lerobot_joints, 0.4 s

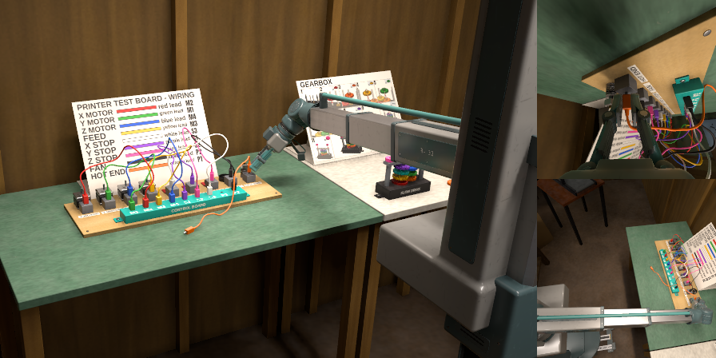R joints 4 80 196 196 38 -67 -75, 952 61 868, 30 54 -79, -87 50 2, 13. Torso joints 708. Base. Camera -798 1046 1691, 79 -47 -40, -49 -87 4
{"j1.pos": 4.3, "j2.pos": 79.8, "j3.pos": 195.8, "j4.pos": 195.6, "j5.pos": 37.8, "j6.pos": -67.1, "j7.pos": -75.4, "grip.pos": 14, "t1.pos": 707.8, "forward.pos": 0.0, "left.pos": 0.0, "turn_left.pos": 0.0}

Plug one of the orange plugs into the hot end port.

{"j1.pos": 4.2, "j2.pos": 78.8, "j3.pos": 197.6, "j4.pos": 197.3, "j5.pos": 37.8, "j6.pos": -66.5, "j7.pos": -75.8, "grip.pos": 0, "t1.pos": 707.5, "forward.pos": -0.1, "left.pos": 0.0, "turn_left.pos": 0.0}
